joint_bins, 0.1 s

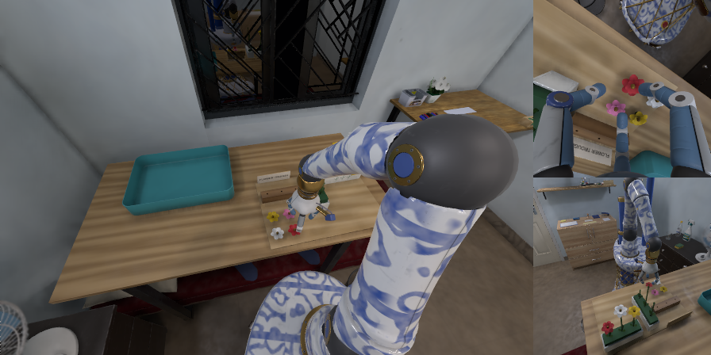R joints 9 15 23 129 -10 38 -87, 393 70 87, 0 -1 -100, -32 95 0, 54, tips 0 -35 146, 30 18 146, -30 18 146. Torso joints 475. Base. Camera 18 158 717, 66 6 -75, 9 -100 0

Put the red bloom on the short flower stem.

125 130 128 130 127 124 133 97 128 128 128 128 128 128 128 128 128 128 128 128 128
